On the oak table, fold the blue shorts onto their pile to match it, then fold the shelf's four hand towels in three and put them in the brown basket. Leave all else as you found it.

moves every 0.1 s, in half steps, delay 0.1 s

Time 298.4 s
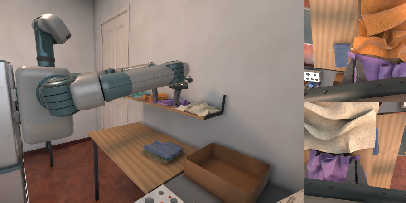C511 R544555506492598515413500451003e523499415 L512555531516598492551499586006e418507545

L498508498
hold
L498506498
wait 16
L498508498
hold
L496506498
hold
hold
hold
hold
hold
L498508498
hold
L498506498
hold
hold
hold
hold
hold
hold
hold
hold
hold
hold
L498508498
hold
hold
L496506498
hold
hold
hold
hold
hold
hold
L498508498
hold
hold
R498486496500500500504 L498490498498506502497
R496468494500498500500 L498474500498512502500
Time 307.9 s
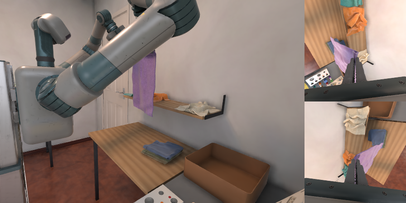C511 R500472462528576559439561450003e514459355 L467472503562577516562439550005e379464547

hold
hold
hold
hold
hold
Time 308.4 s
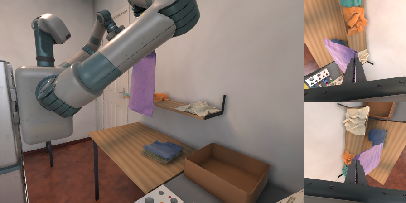C511 R500472462528576559439561450003e514459355 L467472503562577516562439550005e379464547

hold
hold
hold
hold
hold
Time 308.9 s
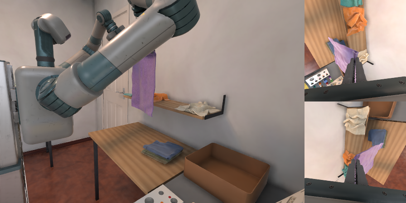C511 R500472462528576559439561450003e514459355 L467472503562577516562439550005e379464547

hold
hold
hold
hold
hold
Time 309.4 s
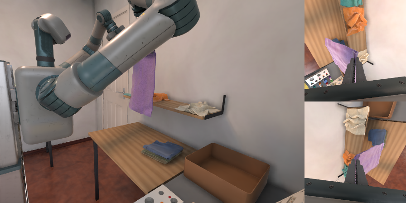C511 R500472462528576559439561450003e514459355 L467472503562577516562439550005e379464547

hold
hold
hold
hold
hold
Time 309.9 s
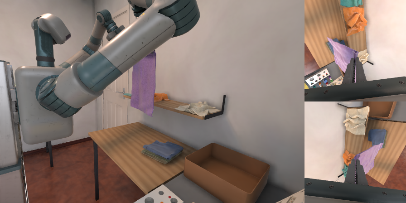C511 R500472462528576559439561450003e514459355 L467472503562577516562439550005e379464547

hold
hold
hold
hold
hold
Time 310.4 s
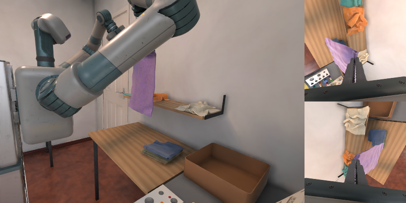C511 R500472462528576559439561450003e514459355 L467472503562577516562439550005e379464547

hold
hold
hold
hold
hold
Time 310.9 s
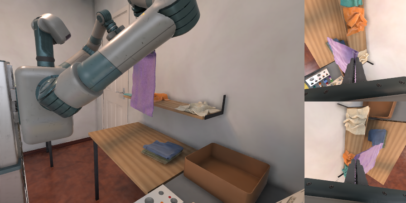C511 R500472462528576559439561450003e514459355 L467472503562577516562439550005e379464547

hold
hold
hold
hold
hold
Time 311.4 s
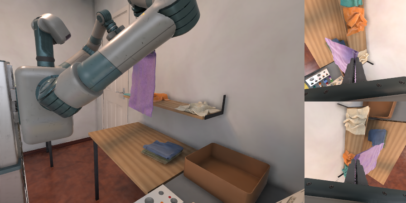C511 R500472462528576559439561450003e514459355 L467472503562577516562439550005e379464547

hold
hold
hold
hold
hold
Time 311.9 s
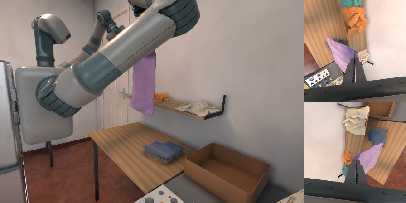C511 R500472462528576559439561450003e514459355 L467472503562577516562439550005e379464547

hold
hold
hold
hold
hold
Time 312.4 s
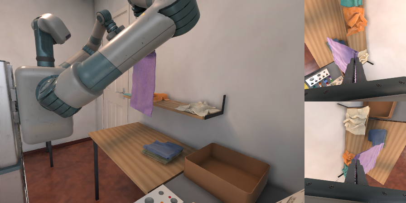C511 R500472462528576559439561450003e514459355 L467472503562577516562439550005e379464547

hold
hold
hold
hold
hold
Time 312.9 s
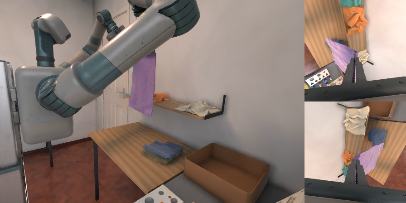C511 R500472462528576559439561450003e514459355 L467472503562577516562439550005e379464547

hold
hold
hold
hold
hold
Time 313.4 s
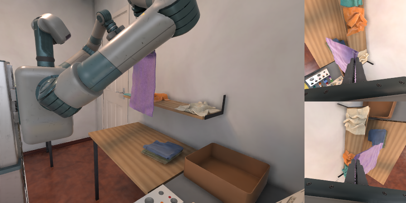C511 R500472462528576559439561450003e514459355 L467472503562577516562439550005e379464547

hold
hold
hold
hold
hold
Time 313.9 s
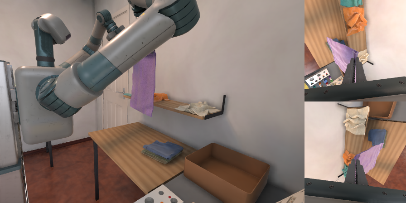C511 R500472462528576559439561450003e514459355 L467472503562577516562439550005e379464547

hold
hold
hold
R491514521496502502500 L484518527500498504500
R479530546492502505500 L474538550497498508500
R471544566490502507500e497488570 L465554571495498510500
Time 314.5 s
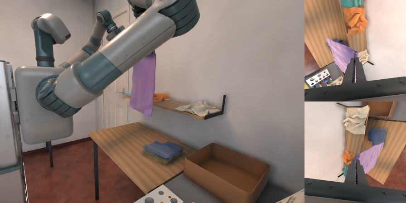C511 R500473463528576558438561450003e514459356 L467473504562577516562440550005e378464548

R469548574488502507500e496488577 L464558579493498511500
R469548574491502509500e498492576 L466560577493498511500
R473550570491502509500e498498580 L467560571493498511500
R475552568491502509500e500504580 L471560566493498513500
R477554568491500509500e500508580 L473562568493498513500
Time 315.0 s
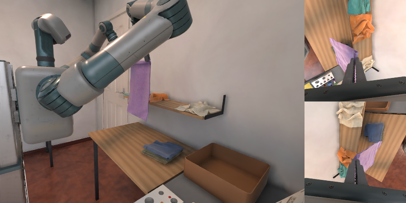C511 R493483479523582553435553446003e514457371 L461486519557582511566447554005e370476556

R479556568491500511500e500512578 L475562568493498513500
R481556568491500511500 L477564570493498513500
R481560570491502511500 L477566572493498513500
R483562571493502509500 L479568574493498513500
R485564575493502509500 L481568576493500511500
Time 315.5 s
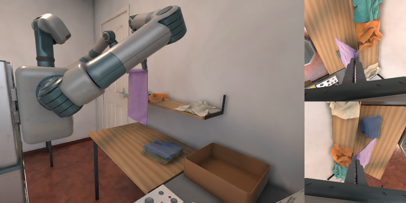C511 R489495494516587547431544443003e513459387 L456499533550586507569456557005e362487562

R488566577493500509500 L484568579493500511500
R492568579491500511500 L486570581491498513500e473546514
R494570577491500511500 L490570581491498513500
R495572575491502511500e490538581 L492570577493498513500
R497570568493502509500 L493570573493498511500
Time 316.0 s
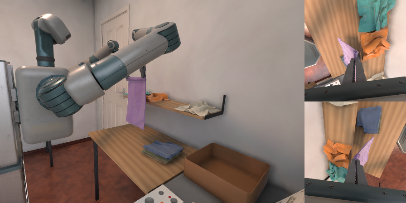C511 R487509511510590542428535440003e512465404 L454513550543590500573465559005e356497565

R501570562493502509500 L495568565493498511500
R502568554493500509500 L496566558493498511500
R505566544491500511500 L499566546493500513500
R508564533491500509500 L503562536493500513500
R510560523493502509500 L506560526495500510500
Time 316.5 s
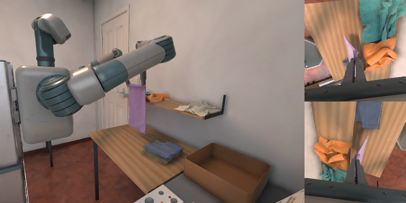C511 R487523524503593536426526439003e511474418 L453527563536593495575474561005e354505567

R511556515e500534530 L505558520497498508500
R509556511496500504500e502532522 L505556516496498506500
R509554509496500504500 L505554514
R509552509494500504500 L505552512496500506500
R511552507494502504500 L507550510e510516501
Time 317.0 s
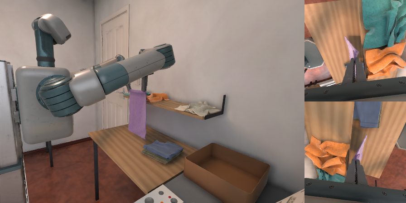C511 R488535528499594534425521438003e511481423 L455539567532594492576479562005e356510568

R510550505 L507550508496500506500
R510546501496502502500 L504546506498498506500
R506532498496500502500 L502532502
hold
hold
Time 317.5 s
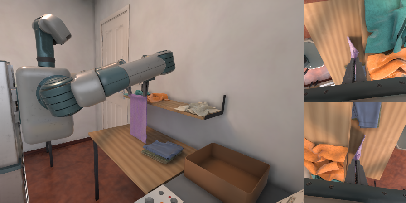C511 R490544530496595531424517437003e512487426 L457548568529595490576483563005e357513568

R502500496
hold
hold
hold
hold
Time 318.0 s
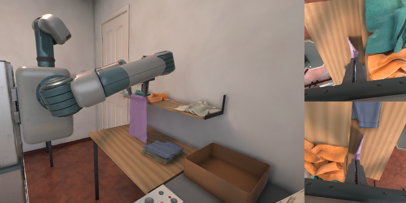C511 R490545530496595531424517437003e513488426 L457548568529595490576483563005e357514568

hold
hold
hold
hold
hold
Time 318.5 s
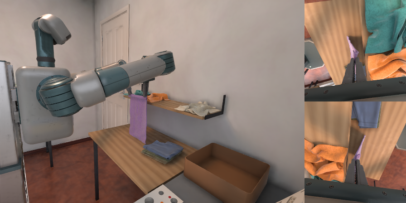C511 R490545530496595531424517437003e513488426 L457548568529595490576483563005e357514568

hold
hold
hold
hold
hold
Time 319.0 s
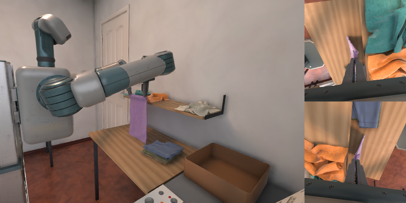C511 R490545530496595531424517437003e513488426 L457549568529595490576483563005e357514568

hold
hold
hold
hold
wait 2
R493504488 L487504491
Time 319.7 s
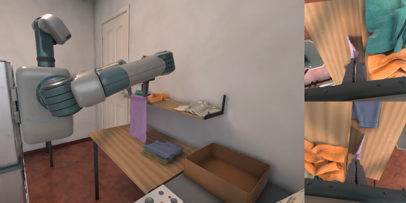C511 R490545530496595531424517437003e513488426 L457549568529595490576483563005e357514568

R482506479 L479506484
R474510472 L470510476
R472510468 L466510472
R470510468 L464510471498500502500
R467512466e505496490 L462512469
